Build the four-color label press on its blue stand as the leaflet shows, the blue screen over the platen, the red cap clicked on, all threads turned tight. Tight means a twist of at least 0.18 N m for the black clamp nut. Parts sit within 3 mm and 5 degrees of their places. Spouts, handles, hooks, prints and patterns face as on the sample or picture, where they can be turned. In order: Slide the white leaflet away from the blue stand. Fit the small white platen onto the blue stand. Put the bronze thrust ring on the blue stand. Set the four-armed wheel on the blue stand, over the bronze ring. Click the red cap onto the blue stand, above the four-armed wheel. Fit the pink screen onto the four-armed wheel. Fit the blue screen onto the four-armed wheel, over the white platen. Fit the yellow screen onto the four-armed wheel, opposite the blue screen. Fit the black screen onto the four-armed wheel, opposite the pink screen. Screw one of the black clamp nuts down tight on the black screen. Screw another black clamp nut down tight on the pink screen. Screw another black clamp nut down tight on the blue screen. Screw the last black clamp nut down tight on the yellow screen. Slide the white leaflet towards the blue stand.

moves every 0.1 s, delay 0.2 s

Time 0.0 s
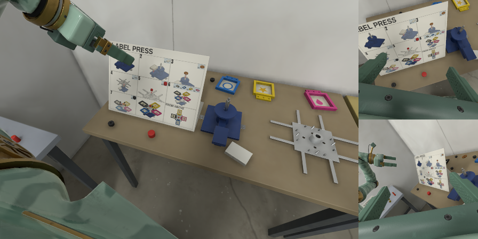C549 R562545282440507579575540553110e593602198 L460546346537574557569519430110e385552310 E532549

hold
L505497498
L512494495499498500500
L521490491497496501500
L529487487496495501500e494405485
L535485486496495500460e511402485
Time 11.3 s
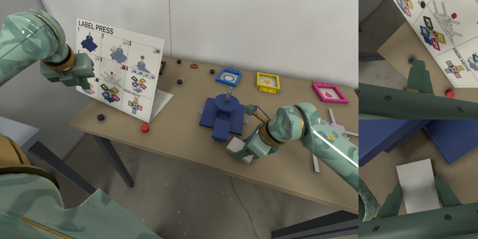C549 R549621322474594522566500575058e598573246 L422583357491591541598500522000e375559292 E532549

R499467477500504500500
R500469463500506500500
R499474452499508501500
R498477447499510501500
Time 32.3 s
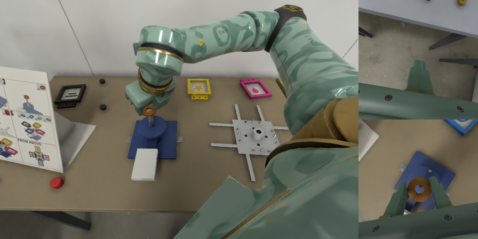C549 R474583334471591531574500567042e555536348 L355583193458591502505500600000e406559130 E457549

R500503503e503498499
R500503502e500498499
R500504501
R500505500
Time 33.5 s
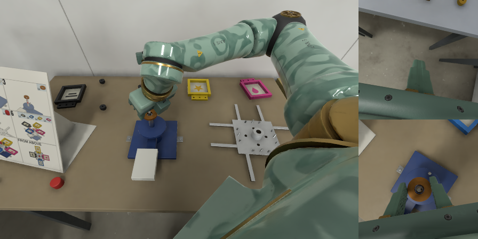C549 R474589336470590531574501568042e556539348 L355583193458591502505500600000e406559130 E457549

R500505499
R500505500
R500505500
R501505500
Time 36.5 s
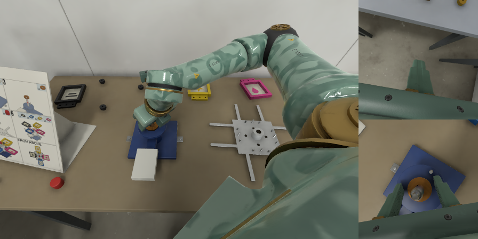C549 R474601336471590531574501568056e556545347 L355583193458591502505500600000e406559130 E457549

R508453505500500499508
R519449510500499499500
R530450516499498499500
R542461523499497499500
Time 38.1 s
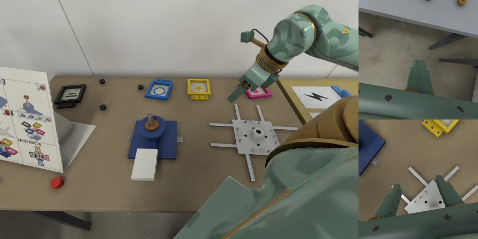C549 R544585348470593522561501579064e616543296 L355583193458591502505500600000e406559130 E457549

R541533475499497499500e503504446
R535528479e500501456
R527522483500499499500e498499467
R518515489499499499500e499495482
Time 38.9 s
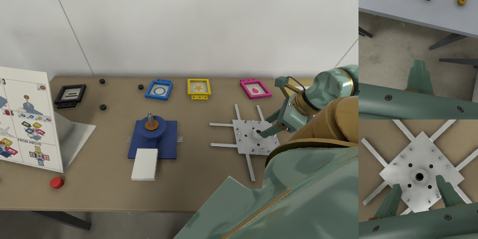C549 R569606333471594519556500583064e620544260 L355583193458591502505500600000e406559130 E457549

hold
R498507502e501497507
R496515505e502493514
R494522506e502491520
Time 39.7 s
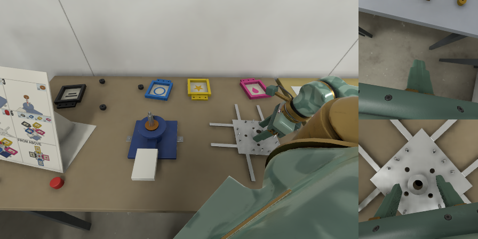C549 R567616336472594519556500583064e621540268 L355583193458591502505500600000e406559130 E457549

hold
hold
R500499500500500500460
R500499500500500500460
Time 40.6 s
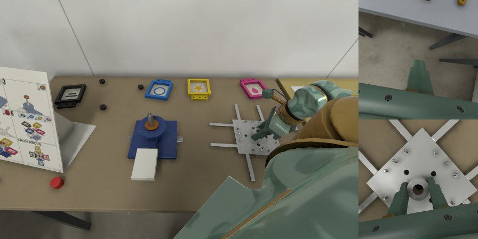C549 R566618336472594519556500583034e621542270 L355583193458591502505500600000e406559130 E457549

R491468504e500492502
R483455508e499492510
R469453514501499500500e498495527
R459457519
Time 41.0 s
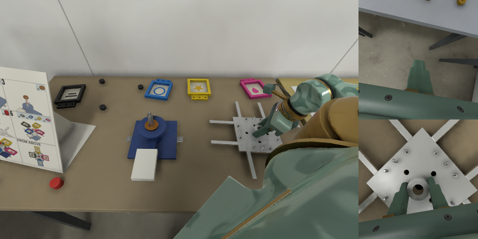C549 R565612337472594519557500582035e621539270 L355583193458591502505500600000e406559130 E457549

R453460522501498501500
R452460522
R452461519501498501500e480502558
R451463515501498501500
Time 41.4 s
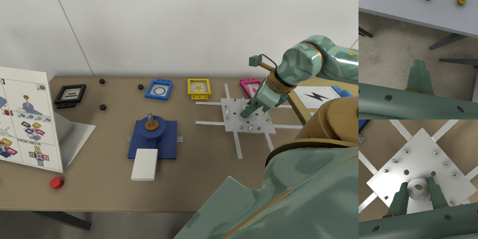C549 R549594344472594518556500583035e619537287 L355583193458591502505500600000e406559130 E457549

R449469505501497501500
R450477495
R457485487
R468491485501498501500
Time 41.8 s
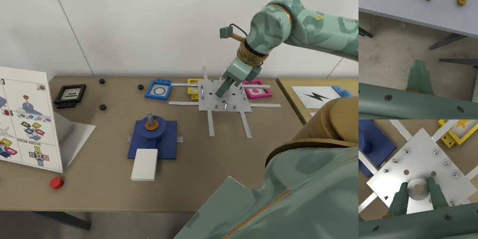C549 R527580350471594517554501584035e609537312 L355583193458591502505500600000e406559130 E457549

R479495487
R488497491
R495497496
hold
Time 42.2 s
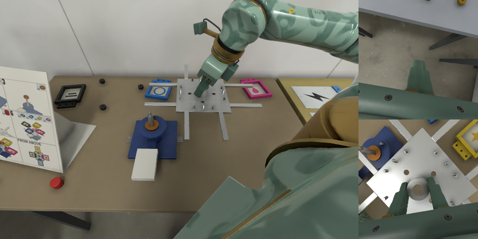C549 R512577345471594518552500585035e599536325 L356583193458591502505500600000e406559130 E457549

hold
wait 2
R501496498
hold
hold
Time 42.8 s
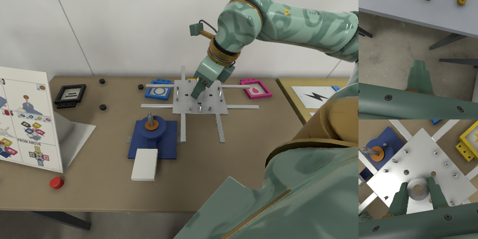C549 R511577344471594518552500585035e598536326 L355583193458591502505500600000e406559130 E457549

hold
R494496497
R486496495
R474497492
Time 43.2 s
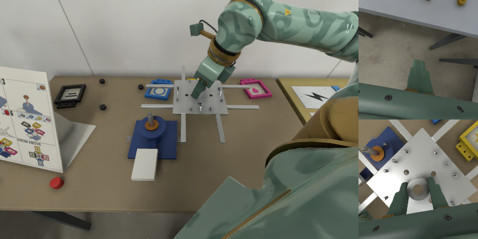C549 R511577344471594518552500585035e598536326 L355583193458591502505500600000e406559130 E457549

R464497489
R458497487e458497529
R458497487
R459496487
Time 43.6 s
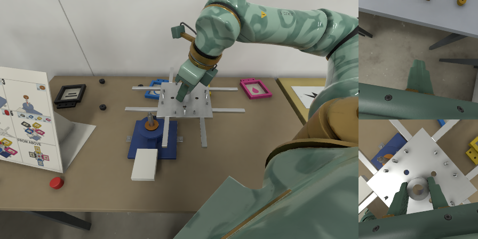C549 R498578341471594518552500585035e587537334 L355583193458591502505500600000e406559130 E457549

R461497487
R467498490
R476499492
R486502494
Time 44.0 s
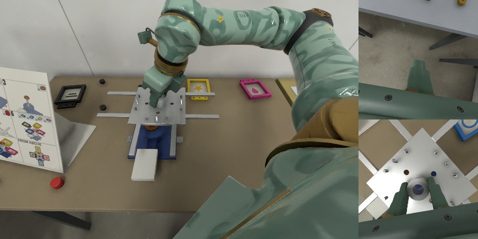C549 R480578336471594518552500585035e567537345 L355584193458591502505500600000e406559130 E457549

R493506497
R498508499
R500506499
R501502498
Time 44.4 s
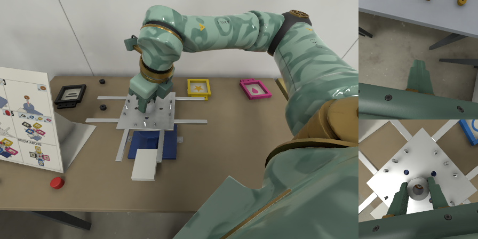C549 R474582335471594518552500585035e558538347 L355584193458591502505500600000e406559130 E457549

hold
hold
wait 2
R502498500
R502500500
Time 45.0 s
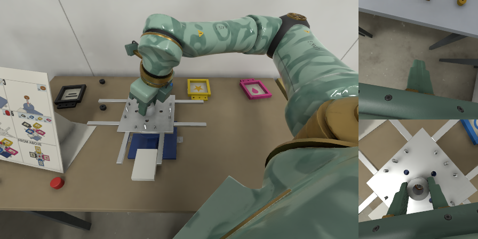C549 R474584334471594517552500585035e558540347 L355584193458591502505500600000e406559130 E457549

R502501499
R501501498
R501501498
R501502499
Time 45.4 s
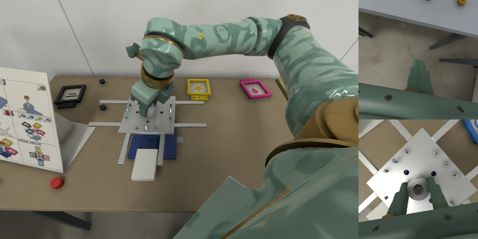C549 R474586335471594518552500585035e559540347 L355584193458591502505500600000e406559130 E457549

R501502499
R501501499
R501501499
R501501499
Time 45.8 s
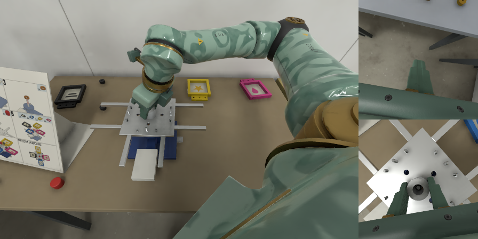C549 R474588335471594518552500585035e559541347 L355584193458591502505500600000e406559130 E457549

R501501499
R501501499
R501502499
R501502499
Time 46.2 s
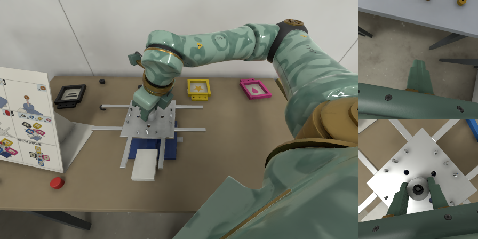C549 R474590335471594518552500585035e559542347 L355584193458591502505500600000e406559130 E457549

R501501499
R501501498
R501501498
R501502499
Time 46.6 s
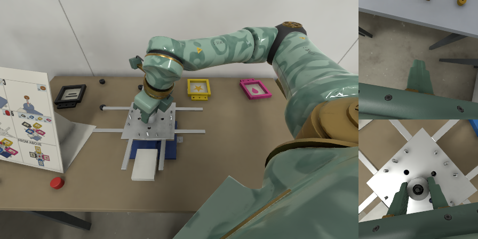C549 R474593335471594518552500585035e559544347 L355584193458591502505500600000e406559130 E457549

R501501499
R501501499
R501501499
R501502499
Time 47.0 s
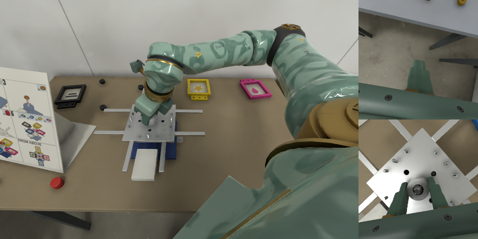C549 R474595335471594518552500585035e559545347 L355584193458591502505500600000e406559130 E457549

R501501499e501498501
R501500499e500497501
hold
hold
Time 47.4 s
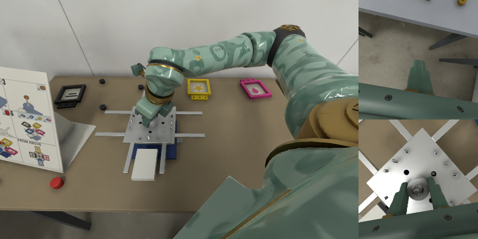C549 R474597334471594518552500585035e559545346 L356583193458591502505500600000e406559130 E457549

hold
R500499499500500500522
hold
hold
hold
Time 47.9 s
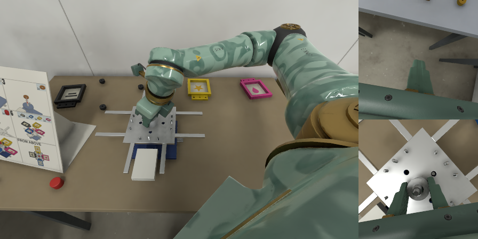C549 R474597334471594518552500585036e559545347 L356583193458591502505500600000e406559130 E457549

hold
hold
hold
R503491498
R504481497
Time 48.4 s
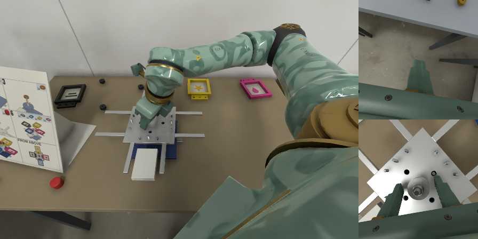C549 R474597334471594518552500585057e559544347 L356583193458591502505500600000e406559130 E457549

R503470493
R499465488
R488471482
R475482478500501500500
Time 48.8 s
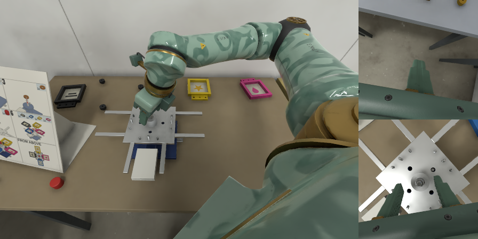C549 R475588332470594518552500585057e560541347 L356583193458591502505500600000e406559130 E457549

R462497475
R453508471
R448515469500501500500
R446518469
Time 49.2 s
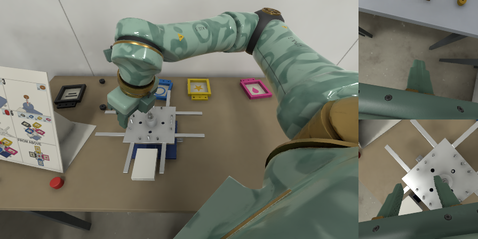C549 R463582322471594518553500585057e544538349 L356583193458591502505500600000e406559130 E457549

R445519469
R445518469500501501500
R445518468
R446518469e448504468
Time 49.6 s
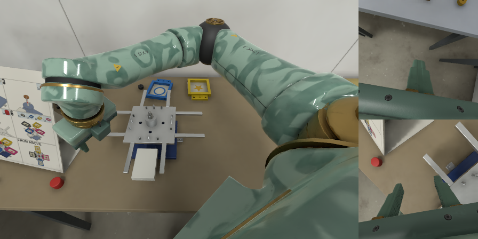C549 R439590309472594518554500584057e516541344 L356583193458591502505500600000e406559130 E457549

R450520472501501501500e454502466
R457521476e462507467
R469525482e475512475
R482529490e486511484
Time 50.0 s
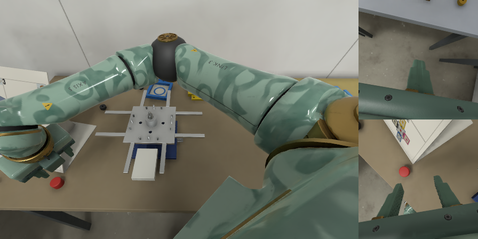C549 R417599297473594519556499583057e493543330 L356583193458591502505500600000e406559130 E457549

R492524496e494509492
R498516499e500507498
hold
R501502501
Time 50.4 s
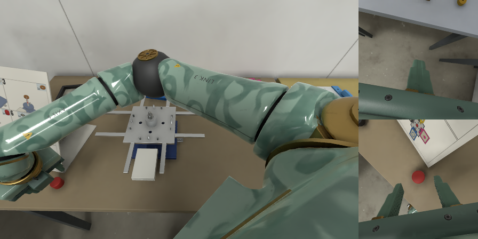C549 R410609292472594520556499583057e484547322 L356583193458591502505500600000e406559130 E457549

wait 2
R500499500
hold
R500499500
R500499501
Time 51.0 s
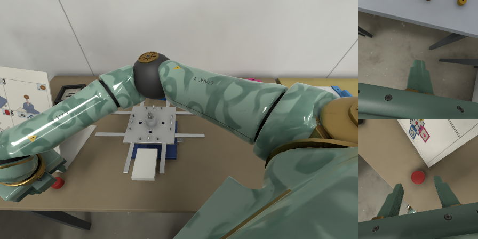C549 R410610293472594519556500583057e485549322 L355583193458591502505500600000e406559130 E457549

hold
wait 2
R499506500
R498513501
R496519502
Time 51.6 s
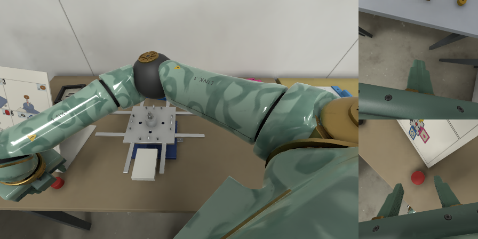C549 R410610293472594519556500583057e485548322 L355583193458591502505500600000e406559130 E457549

R495521503
R495518503
R497511502
R499505501
